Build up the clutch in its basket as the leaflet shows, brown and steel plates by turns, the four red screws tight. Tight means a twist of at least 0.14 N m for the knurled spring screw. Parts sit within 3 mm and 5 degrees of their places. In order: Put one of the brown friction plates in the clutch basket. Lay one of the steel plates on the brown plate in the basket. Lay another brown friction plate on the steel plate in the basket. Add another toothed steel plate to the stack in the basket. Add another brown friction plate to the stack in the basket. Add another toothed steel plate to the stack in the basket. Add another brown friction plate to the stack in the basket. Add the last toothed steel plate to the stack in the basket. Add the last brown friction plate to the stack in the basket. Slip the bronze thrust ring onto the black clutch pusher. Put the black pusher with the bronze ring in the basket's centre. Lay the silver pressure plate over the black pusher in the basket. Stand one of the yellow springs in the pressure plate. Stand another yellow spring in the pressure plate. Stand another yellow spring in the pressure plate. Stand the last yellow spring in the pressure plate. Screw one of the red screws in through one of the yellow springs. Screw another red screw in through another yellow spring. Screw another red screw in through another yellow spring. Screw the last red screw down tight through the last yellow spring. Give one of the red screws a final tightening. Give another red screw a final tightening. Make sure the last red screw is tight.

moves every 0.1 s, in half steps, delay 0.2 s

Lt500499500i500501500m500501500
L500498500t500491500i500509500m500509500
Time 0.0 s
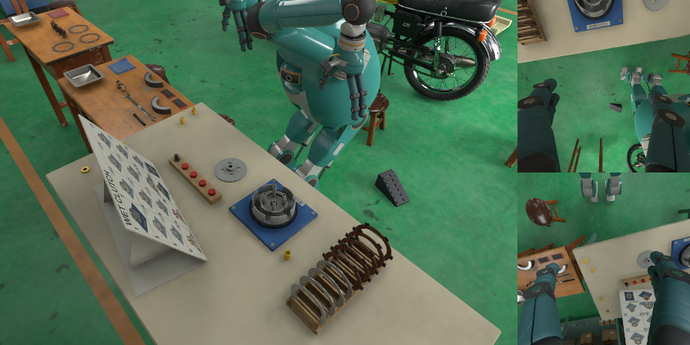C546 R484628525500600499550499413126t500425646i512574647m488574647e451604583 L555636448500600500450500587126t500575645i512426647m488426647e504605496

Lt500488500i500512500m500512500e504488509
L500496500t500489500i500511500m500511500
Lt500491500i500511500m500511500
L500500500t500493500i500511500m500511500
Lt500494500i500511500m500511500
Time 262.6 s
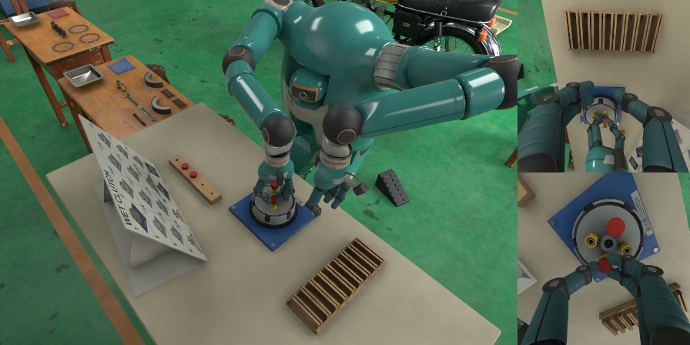C546 R513684405500600500599500510009t500486645i512513646m488511646e488627475 L540659379500600500424500434028t500523645i512478646m488478646e612587392

R504498502500618500500e500498500
R504498502498618501500
R506498501498620501500
R504498499500620500500
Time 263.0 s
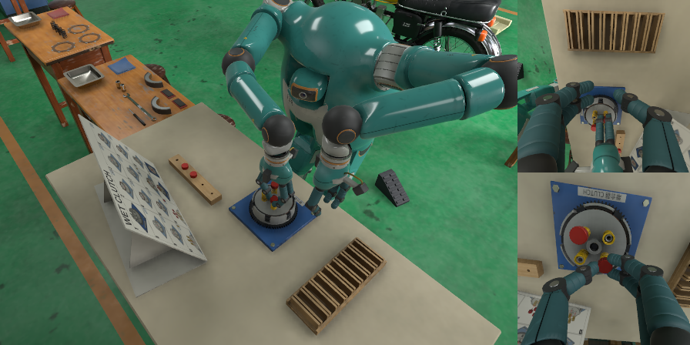C546 R513684405500600500572500430009t500486645i512513646m488512646e488627476 L540659379500600500424500434028t500523645i512478646m488478646e612587392

R504498499500620500500e504498499
R504498499498620501500
R503498498498620501500
R503498498500620500500
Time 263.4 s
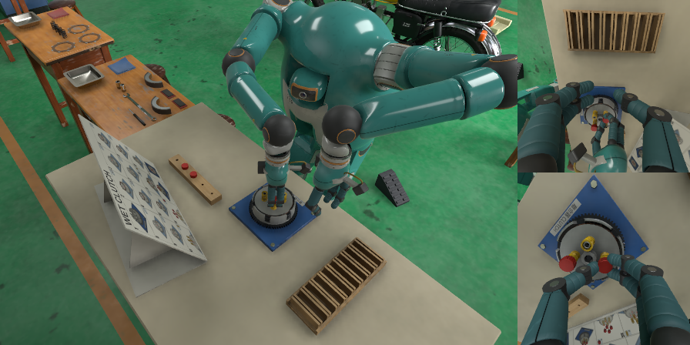C546 R513684406500600500491500400009t500486645i512513646m488512646e488628476 L540659379500600500424500434028t500523645i512478646m488478646e612587392

R503498498500622500500e503500498
R502498496498622501500
R502498496498620501500
R500498497498620501500
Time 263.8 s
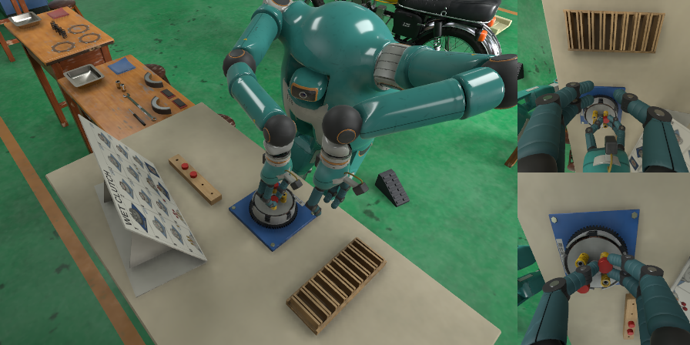C546 R513684406500600501418501443009t500486645i512513646m488512646e488629475 L540659379500600500424500434028t500523645i512478646m488478646e612587392

R499498496498622501500e503498500
R499498498498622501500m500478489
R499498498500596500500
R500498500500548500500
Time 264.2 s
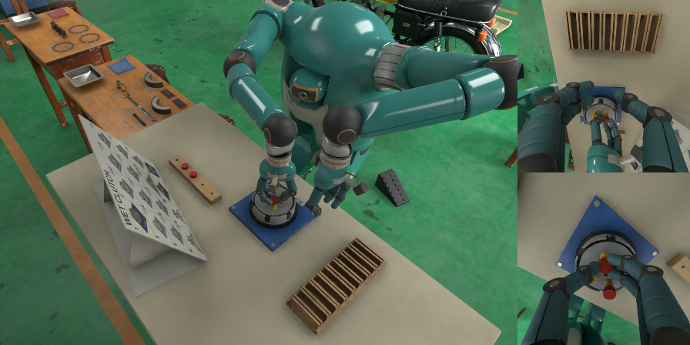C546 R514684405500600500404500527009t500486645i512512646m488513646e489629475 L540659379500600500425500434028t500523645i512478646m488478646e612587392

R500498500
hold
hold
hold
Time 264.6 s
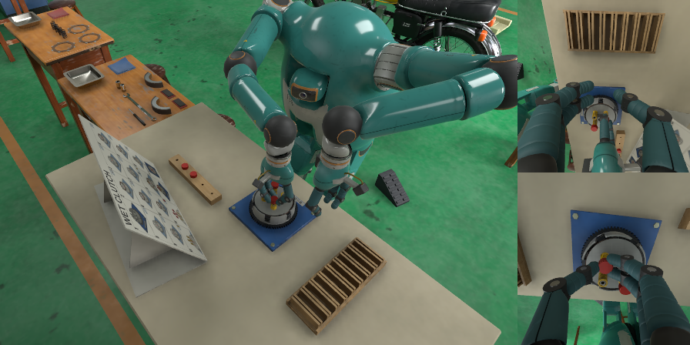C546 R513684405500600500423500564009t500486645i512512646m488513646e489630475 L540659379500600500424500434028t500523645i512478646m488478646e612587392

hold
R498496501
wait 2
Rt500515494i500489496m500488495
Rt500501500i500499500m500499500
Rt500499500i500502500m500501500
Rt500498500i500503500m500502500
Rt500497499i500504499m500503499
hold
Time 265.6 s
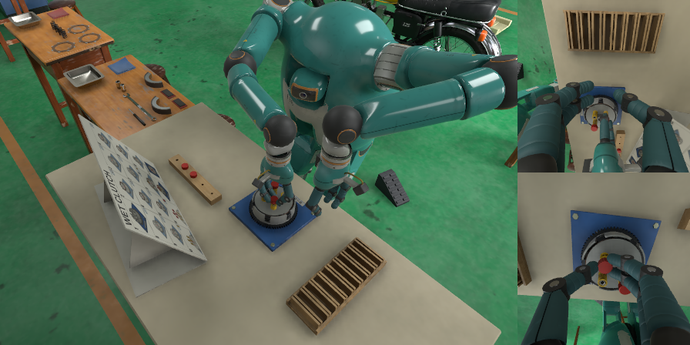C546 R513684405500600500423500564012t500484646i512513646m488514647e489630475 L540659379500600500424500434028t500523645i512478646m488478646e612587392

Ri500502500
Rm500502500
R500496500i500502501
R500486500t500499501m500501501
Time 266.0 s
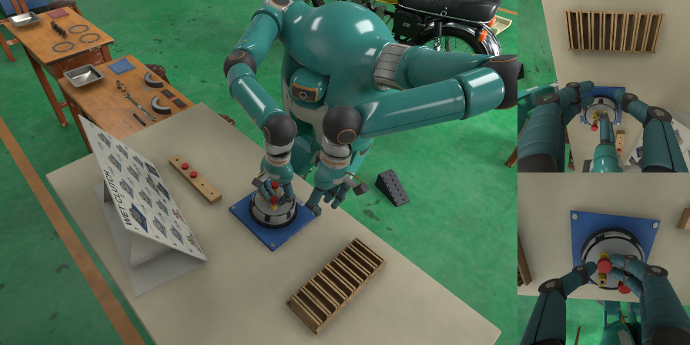C546 R513684405500600500424500565018t500481645i512517646m488517646e489630475 L540659379500600500424500434028t500523645i512478646m488478646e612587392

R500476500m500501501
R500470500
R497462502500484500500i500501500
R488454507500452500500
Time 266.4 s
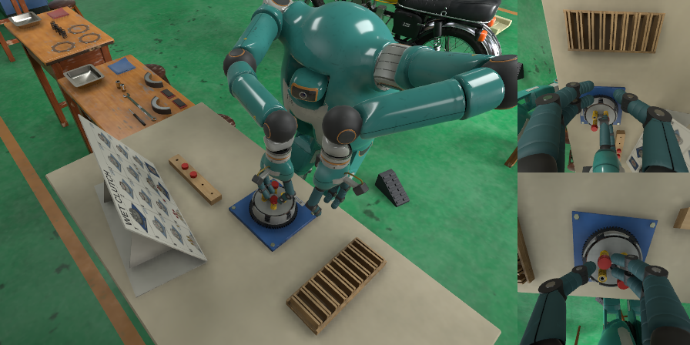C546 R513680405500600500424500565021t500480646i512518646m488519647e489628475 L540659379500600500424500434028t500523645i512478646m488478646e612587392

R467464520501426502500e464476515
R440488537501408502500e433492531
R422508549501400502500e414508545
R415516554501398502500e412516553
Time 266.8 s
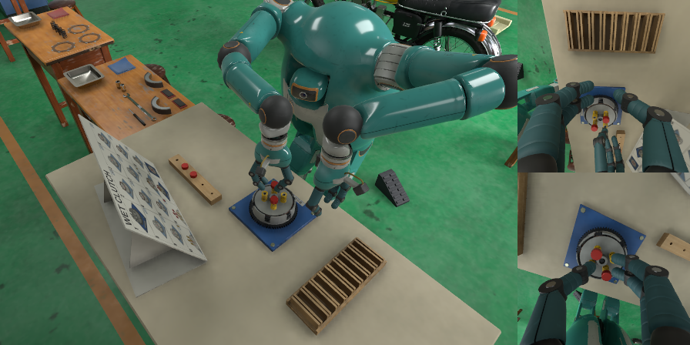C546 R508672408499600499405499530022t500480646i512519646m488519647e485624477 L540659379500600500424500434028t500523645i512478646m488478646e612587392

R414516555501398502500e419514559
R415516554501398502500e426510561
R415516554501398502500
R414516555500398500500
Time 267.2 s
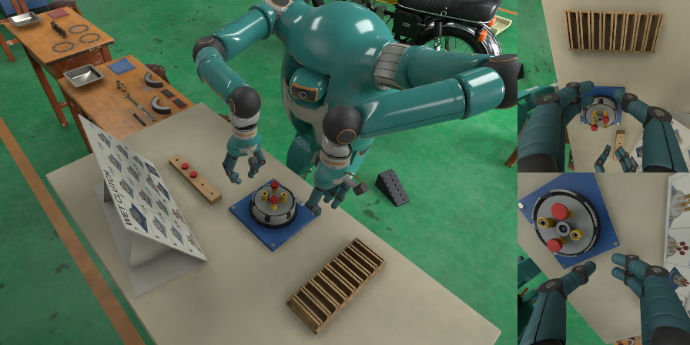C546 R490675419498600498410497457022t500480646i512519646m488519647e466626488 L540659379500600500424500434028t500523645i512478646m488478646e612586392

R414514555500398500500
R415516554500398500500
R415516554499398498500
R415516554497398500500
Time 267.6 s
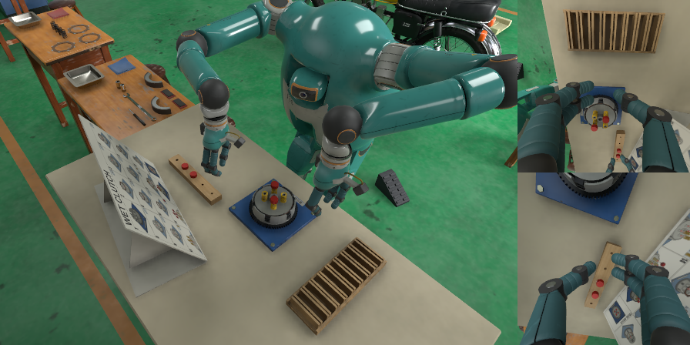C546 R472679431499600496464495407022t500480646i512519646m488519647e452628502 L540659379500600500424500434028t500523645i512478646m488478646e612586392

R422522549497398500500e467502562
R439534538499402498500
R459544526500416500500
R481546512498436501500
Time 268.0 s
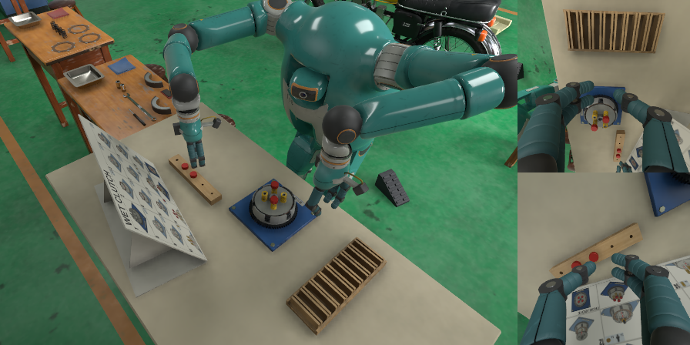C546 R455683441503600494536493407022t500480646i512519646m488519647e443630517 L540659379500600500424500434028t500523645i512478646m488478646e612586392

R494534502498458501500
hold
R500502500500496500500
hold
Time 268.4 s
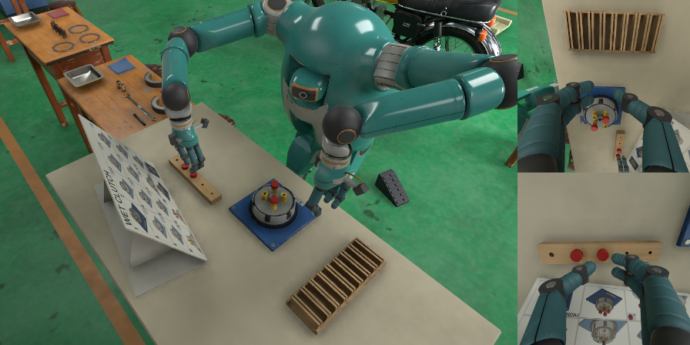C546 R451691443505600495571493430022t500480646i512519646m488519647e442634521 L540659379500600500424500434028t500523645i512478646m488478646e612587392

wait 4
R502502499
hold
hold
hold
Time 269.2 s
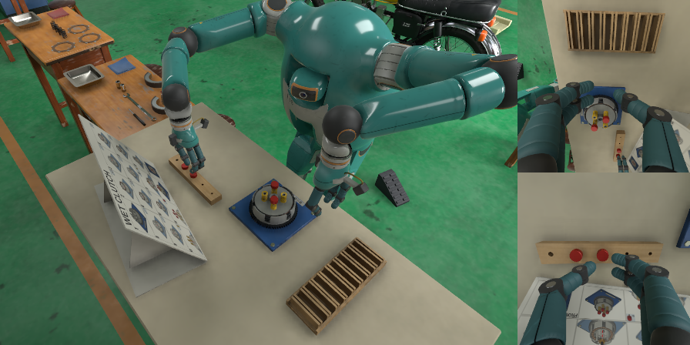C546 R451691443505600495571493430022t500480646i512519646m488519647e442634521 L540659379500600500424500434028t500523645i512478646m488478646e612586392

R501514502
R501526502
R503534500
R502532499
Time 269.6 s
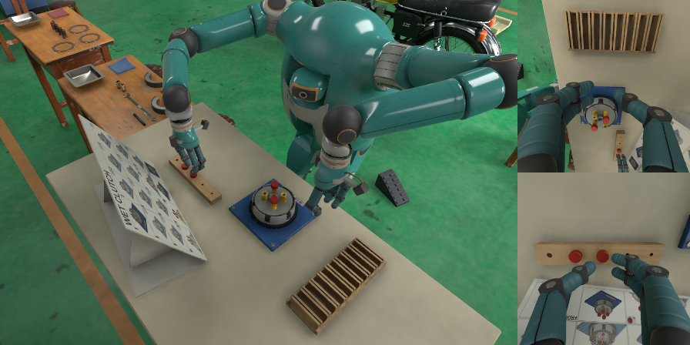C546 R451694444505600495571493430022t500480646i512519646m488519647e442635521 L540659379500600500424500434028t500523645i512478646m488478646e612586392

R501530502
R501524502502500499500
R500514500
hold
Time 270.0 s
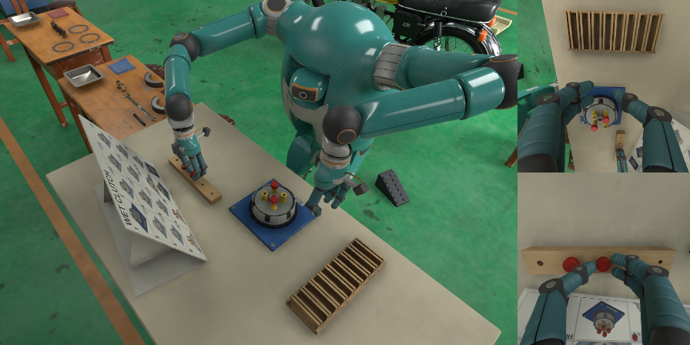C546 R451700444505600495571493430021t500480646i512519646m488519647e443639521 L540659379500600500424500434028t500523645i512478646m488478646e612586392

Rt500499500
hold
Rt500503500i500496500m500495500
Ri500495500
Rm500495500
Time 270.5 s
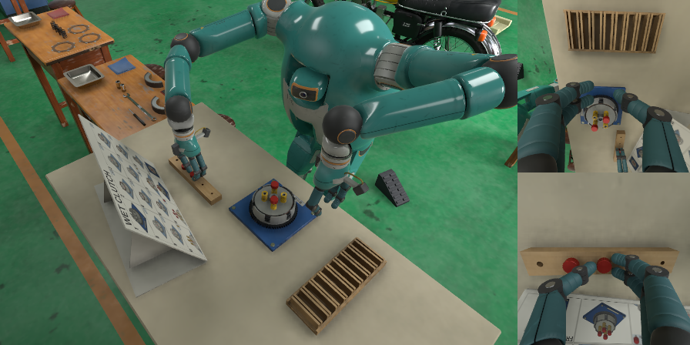C546 R451700444505600496571494429021t500481645i512519646m488519647e443639521 L540659379500600500424500434028t500523645i512478646m488478646e611586392

Rt500504501i500495500m500494500
Ri500495500m500494500
Rt500499500i500495500m500500499
Rt500504498i500497499m500496498
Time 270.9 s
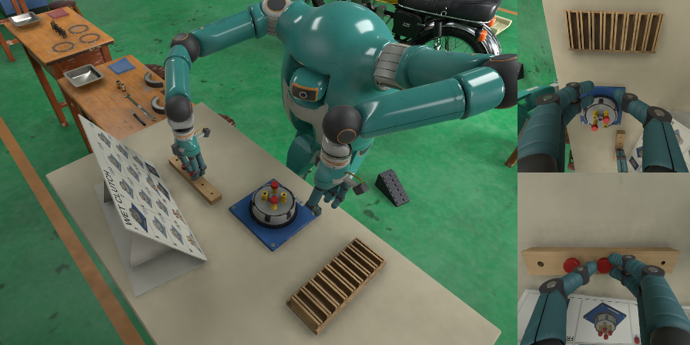C546 R451700444505600496571494429015t500482645i512514647m488514647e443639521 L540659379500600500424500434028t500523645i512478646m488478646e611586392

Rt500513495i500492497m500490496
Rt500521492i500487494m500484494
Rt500522490i500486493m500483493
R502506499i500486493
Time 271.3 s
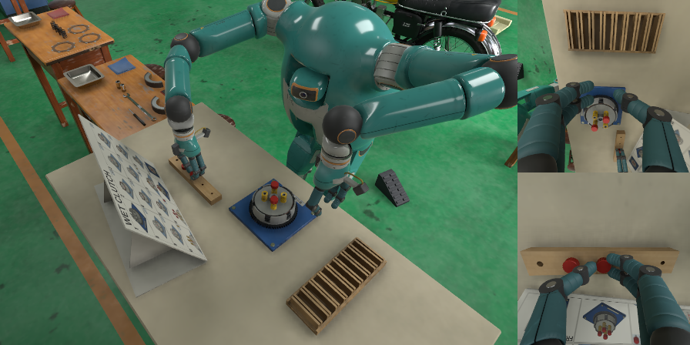C546 R451700444505600496571494429013t500482645i512512647m488512647e443639520 L540659379500600500424500434028t500523645i512478646m488478646e612587392

R503502498t500520491i500486493
R503494498499498498500
R502476499500488500500
R503454498500474500500
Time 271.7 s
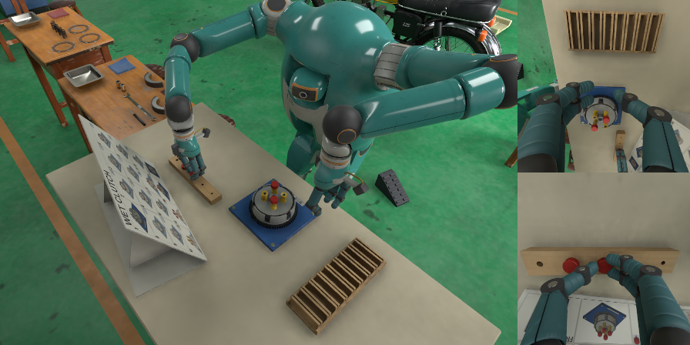C546 R451700444505600496571494429010t500484644i512511646m488512647e443639520 L540659379500600500424500434028t500523645i512478646m488478646e612587392

R514434489499450498500
R530424480499430498500e507454472
R555438464500416500500
R578460451500408500500
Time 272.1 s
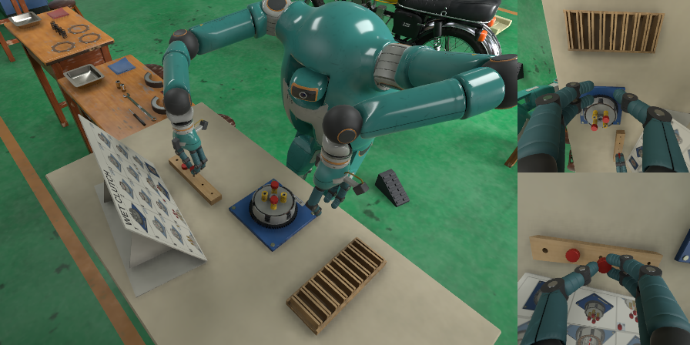C546 R453692443506600496584493445010t500484644i512511646m488512647e443635519 L540659379500600500424500434028t500523645i512478646m488478646e612586392

R591476444502404499500
R592478443500404500500
R594480442500404500500
R594482442500404500500
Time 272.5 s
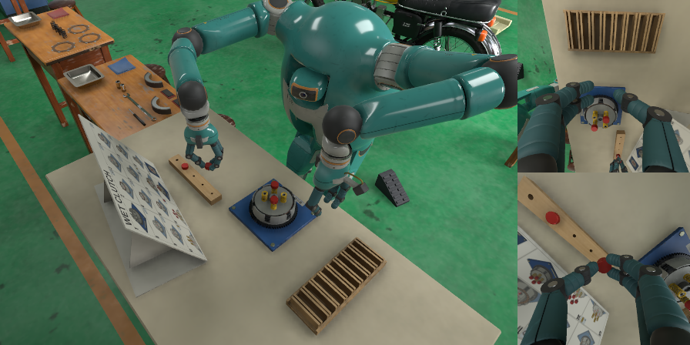C546 R468681434507600501599493508010t500484644i512511646m488512647e449629506 L540659379500600500424500434028t500523645i512478646m488478646e612586392

R594482442500404500500e576476425
R592482443499406498500
R591480444499408498500
R583486450500414500500
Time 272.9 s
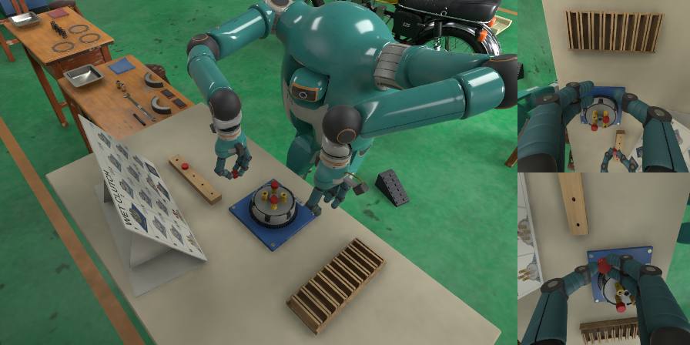C546 R488677422505600505570493571010t500484644i512511646m488512647e464625490 L540659379500600500424500434028t500523645i512478646m488478646e612586392

R559498466500432500500
R533510480499452498500
R510510493497476500500
hold
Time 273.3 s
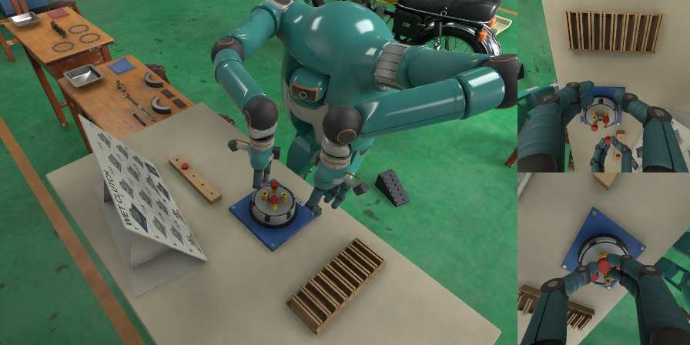C546 R505675412501600508516492598010t500484644i512511646m488512647e482622478 L540659379500600500424500434028t500523645i512478646m488478646e612586392

hold
R500502500500500500500
hold
hold
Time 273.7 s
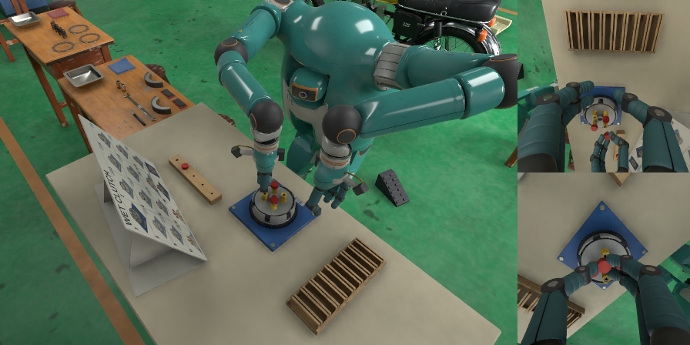C546 R506676411500600506506494600010t500484644i512511646m488512647e483623478 L540659379500600500424500434028t500523645i512478646m488478646e612586392

hold
R501512504
R503522508
R503524508
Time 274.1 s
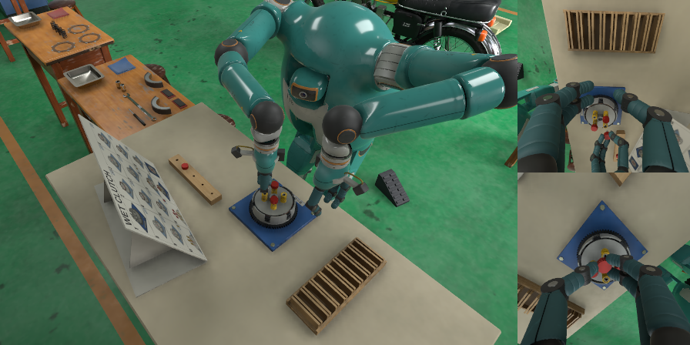C546 R506676411500600507505493600010t500484644i512511646m488512647e483623477 L540659379500600500424500434028t500523645i512478646m488478646e612586392

R501518504
R500514503
R501512502
R500510500
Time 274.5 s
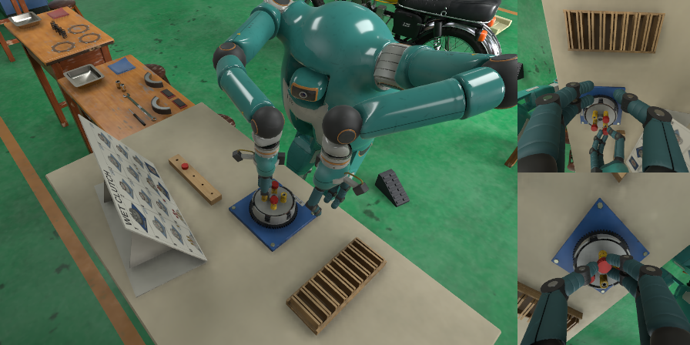C546 R507681412500600507506493600010t500484644i512511646m488512647e482626478 L540659379500600500424500434028t500523645i512478646m488478646e612586392

R500510500
R500506500
hold
hold
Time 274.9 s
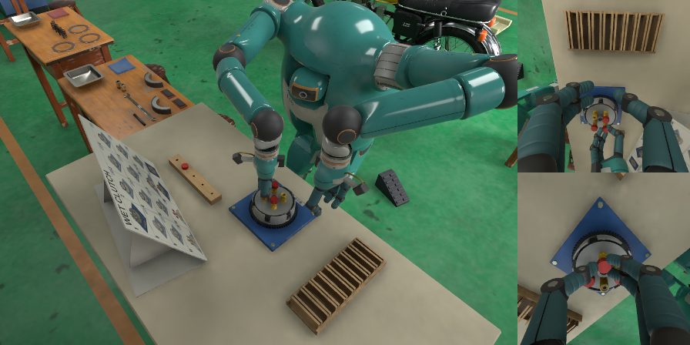C546 R507683412500600506506494600010t500484645i512511646m488512647e481627478 L540659379500600500424500434028t500523645i512478646m488478646e612586392

R500504500500548500500e494498502
R500504500500598500500
R500504500500618500500
R500504500500620500500
R501504502500622500500e481504512
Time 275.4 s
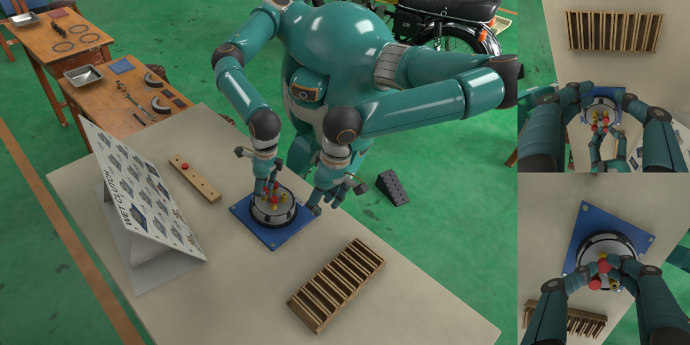C546 R506683412503600506548494587010t500485644i512511646m488512647e480627479 L540659379500600500424500434028t500523645i512478646m488478646e612587392

R501504502500622500500
R501504502500620500500
R501504502500620500500
R501504502498622501500e486504508
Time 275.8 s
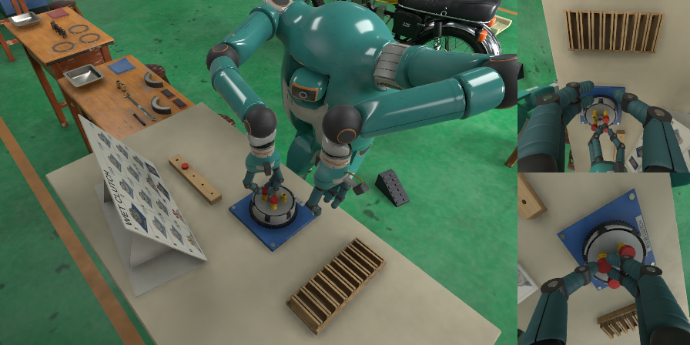C546 R506683412507600501598493518010t500485644i512511646m488512646e477628481 L540659379500600500424500434028t500523645i512478646m488478646e612586392

R502504499500622500500
R502504499500622500500
R502504499500622500500
R502502499500620500500e500500500
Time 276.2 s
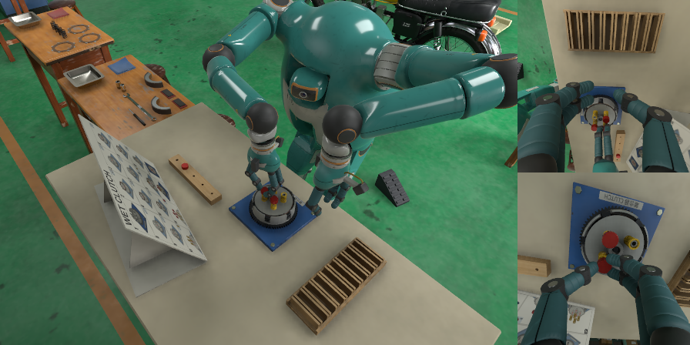C546 R506683412505600495576493436010t500484645i512511646m488512646e473629483 L540659379500600500424500434028t500523645i512478646m488478646e612586392

R502502499500620500500
R502502499498622501500
R502502499498622501500
R502502499500620500500e514500492
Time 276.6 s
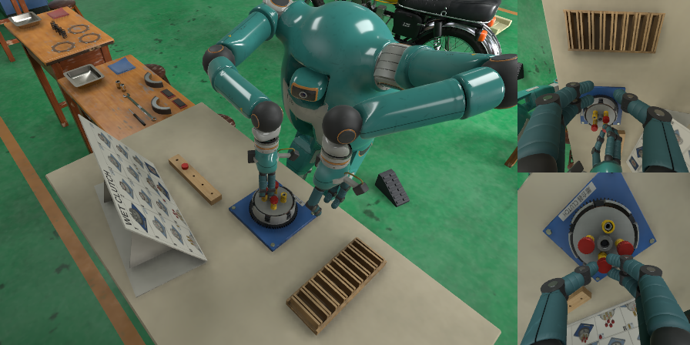C546 R507683412500600494499494400010t500484645i512511646m488512646e473630483 L540659379500600500424500434028t500523645i512478646m488478646e612586392

R502502499500620500500
R502502499500620500500
R499502498500620500500
R500502500498620501500e517502490
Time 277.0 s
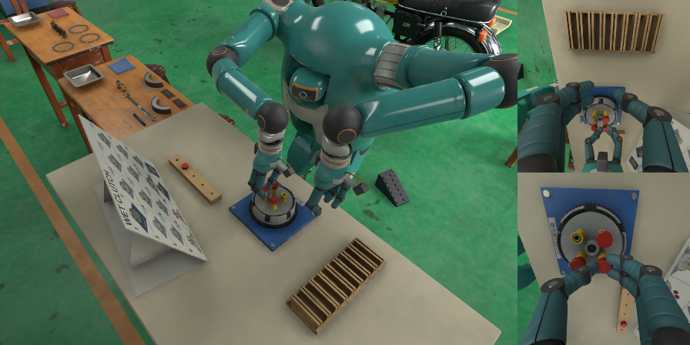C546 R507683412495600496422494438010t500485645i512511646m488512647e476630481 L540659379500600500424500434028t500523645i512478646m488478646e612586392

R500502500500620503500
R500502500501620502500
R500502500500612500500
R500502500500570500500
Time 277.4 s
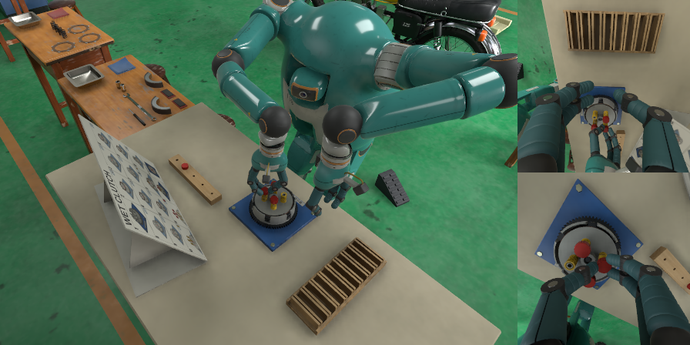C546 R507683412494600502403493521010t500485644i512511646m488512647e480631479 L540659379500600500424500434028t500523645i512478646m488478646e612586392

R501502502500526500500
hold
hold
R501496502t500514494i500489495m500487494
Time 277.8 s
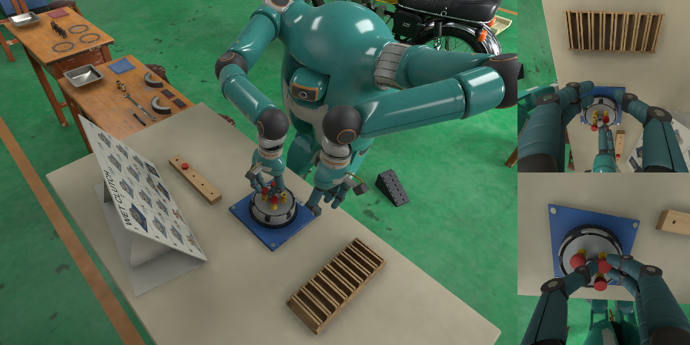C546 R507683412495600504420494560010t500485644i512511646m488512647e482633479 L540659379500600500424500434028t500523645i512478646m488478646e611586392

R501492502t500505498i500496498m500495498
R501490502t500499500i500501500m500501500e494488499
R501486502500490500500t500498500i500502500m500502500
R501488502499450498500t500497500i500503500m500503500
R501494502498406497500i500503500m500503500
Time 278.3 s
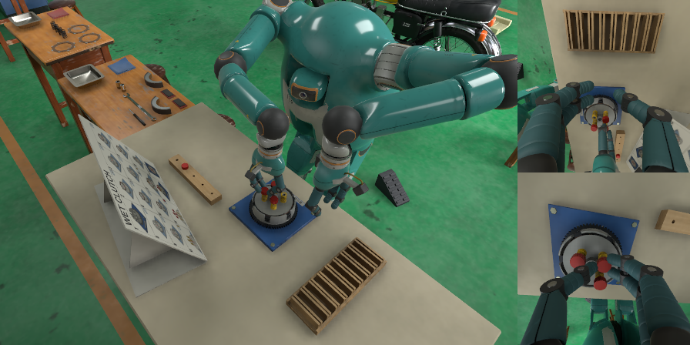C546 R507682412495600505420493560013t500482645i512513646m488513647e482632478 L540659379500600501424500434028t500523645i512478646m488478646e612586392

R498502501500386497500i500505500m500506500
R497502500500380497500
R500500500502380496500e486492508
R501500502502380496500i500502501
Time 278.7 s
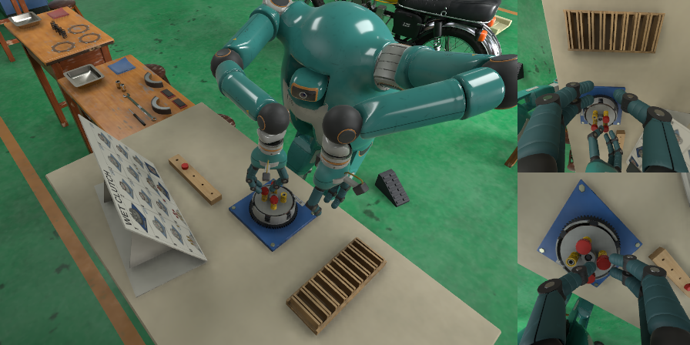C546 R507681412495600500400495497019t500480645i512517646m488517647e479631480 L540659379500600500424500434028t500523645i512478646m488478646e612587392

R498500501502380496500
R498502501502380496500
R499500498503382498500e497492502
R499500498503380498500
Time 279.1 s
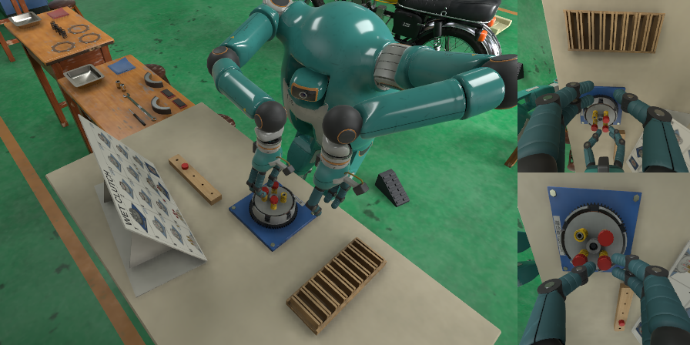C546 R507681413498600498439497420022t500480645i512519647m488520647e477630481 L540659379500600500424500434028t500523645i512478646m488478646e612587392

R500500500504380499500
R498502501503380500500
R500500500502380499500
R497500500502380499500e500490500
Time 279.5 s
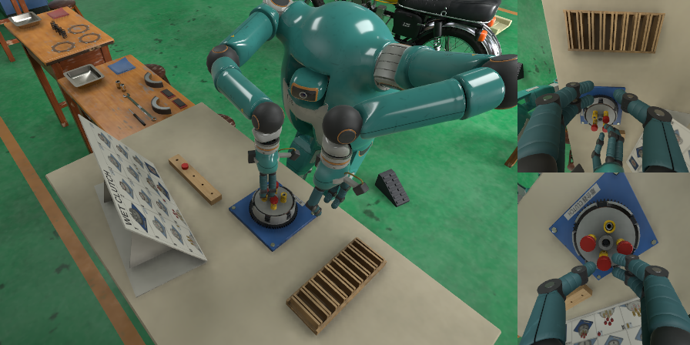C546 R507681412500600499523500403022t500480645i512519647m488520647e477629481 L540659379500600500424500434028t500523645i512478646m488478646e612587392

R499500498500380500500
R499498498500380500500
R500500500502380499500
R500500500500380500500
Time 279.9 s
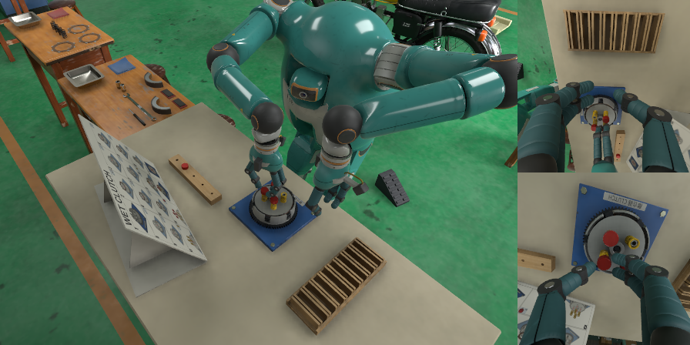C546 R506681412500600500590500456022t500480645i512519647m488520647e477627481 L540659379500600500424500434028t500523645i512478646m488478646e612586392

R500500500500380500500e500492500
R500500500500380500500
R499502498500382500500
R500506497502382499500
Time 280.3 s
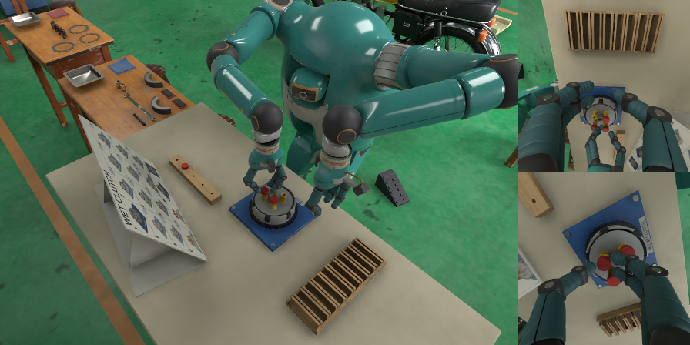C546 R506681412500600500591500542022t500480645i512519647m488520647e477627481 L540659379500600500424500434028t500523645i512478646m488478646e612586392

R502506499502380499500
R503506500500388500500e497496500
R500506500500428500500
hold
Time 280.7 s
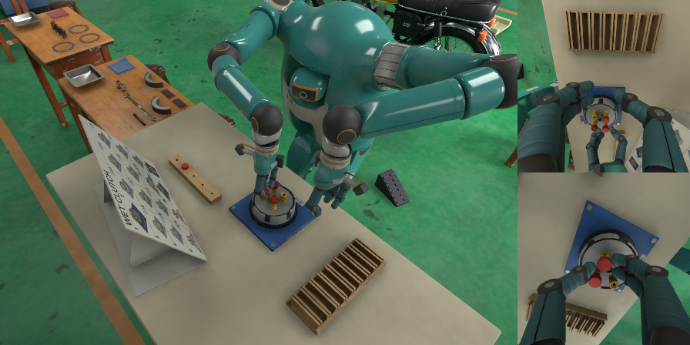C546 R507682412500600500526500596021t500480645i512519647m488518646e477627480 L540659379500600500424500434028t500523645i512478646m488478646e611586392

hold
hold
Rt500503501i500495500m500496500
Rt500504501i500494500m500495500
Rt500504500i500494500m500495500
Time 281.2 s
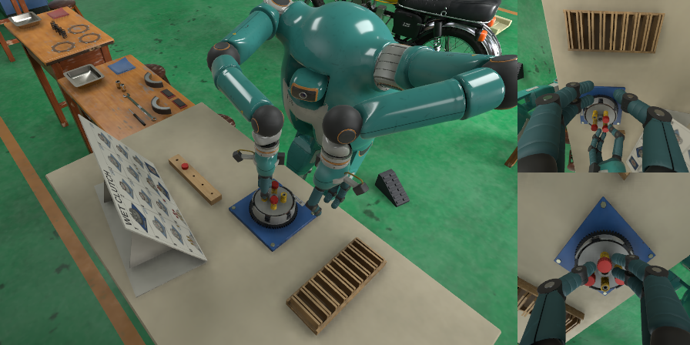C546 R507683412500600500506500600022t500480645i512519647m488519647e477626480 L540659379500600500424500434028t500523645i512478646m488478646e612587392

Rt500506500i500494500m500495500
Rt500501500i500494500m500495500
Rt500505498i500496498m500497499
Rt500513494i500490495m500491496
Rt500521489i500485492m500486493
R500500500500508500500t500522489i500484492m500485493
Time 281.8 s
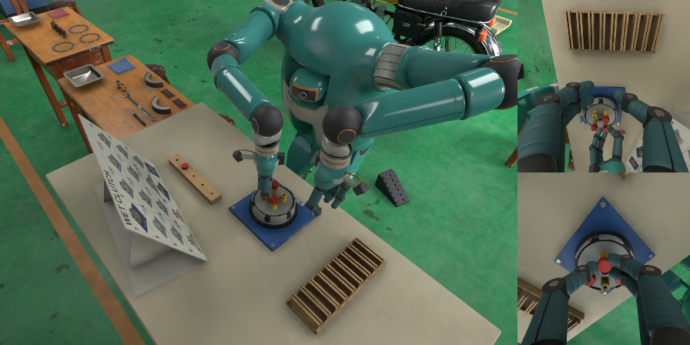C546 R507682412500600500506500600013t500483646i512513648m488514647e477626480 L540659379500600500424500434028t500523645i512478646m488478646e612587392

R501498502500548500500i500484493
R501498502498592501500
R501498502498614501500
R501498502500618500500m500485494e498498501
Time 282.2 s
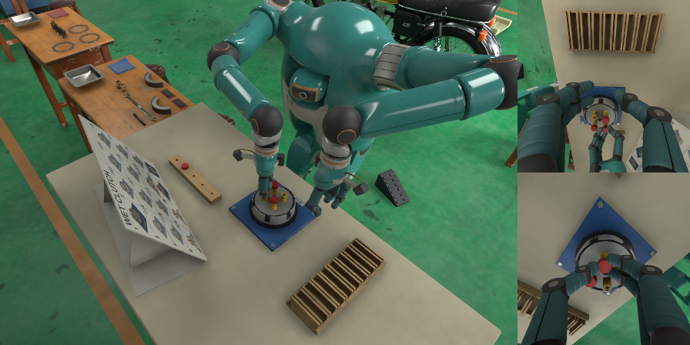C546 R507683412500600500520500598010t500485645i512512646m488513646e477627480 L540659379500600500424500434028t500523645i512478646m488478646e612587392

R501498502500620500500
R501498502500620500500
R501498502498620501500
R501498502498620501500e501500502
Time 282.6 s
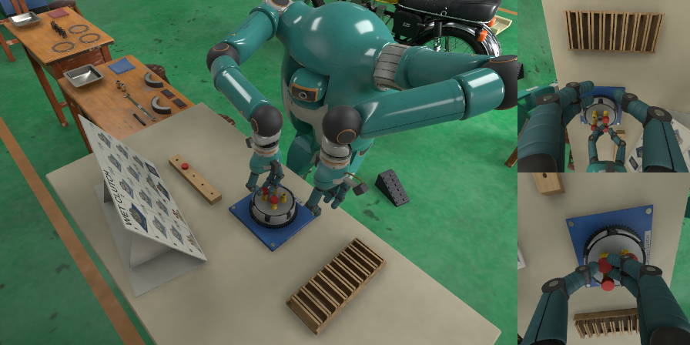C546 R506683412500600500587500549010t500485645i512512646m488513646e477627480 L540659379500600500424500434028t500523645i512478646m488478646e612587392

R503498500500620500500
R503498500500620500500
R502498499500620500500
R502498499500620500500e499500498
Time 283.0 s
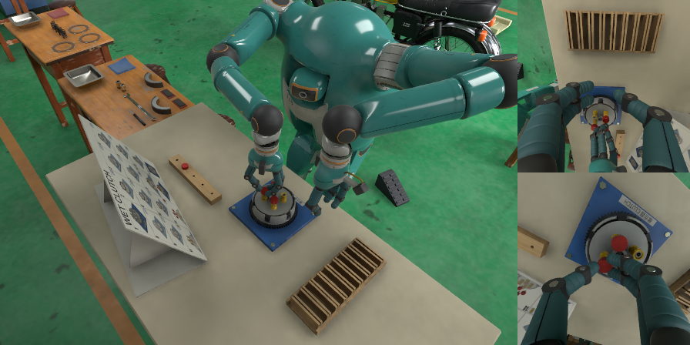C546 R506683412500600500593500464010t500485645i512512646m488513646e477628481 L540659379500600500424500434028t500523645i512478646m488478646e612586392

R502498499498620501500
R502498499500620503500
R502498499500620500500
R502498499500620500500e503502500
